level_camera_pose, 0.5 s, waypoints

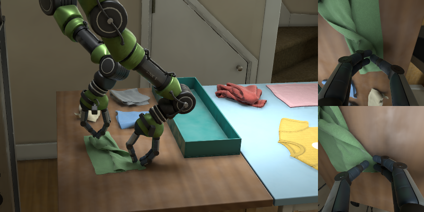R -35 768 1368, -25 97 -5, 95 26 18, 8, tips 0 -13 146, 12 12 147, -12 12 146. L -179 732 1467, 5 100 1, -100 5 -4, 0, tips 0 6 145, 12 -6 146, -12 -9 146. Base. Camera 788, 1 39 92, 100 -4 0
R491692592475597495595526518008t500500500i500500500m500500500 L455683617505600501400505496000t500500500i500500500m500500500 B500500500

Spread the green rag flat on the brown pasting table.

R491692592475597495595525518013m500510504 L452681627524597504404524488034t500520501i500481500m500484501
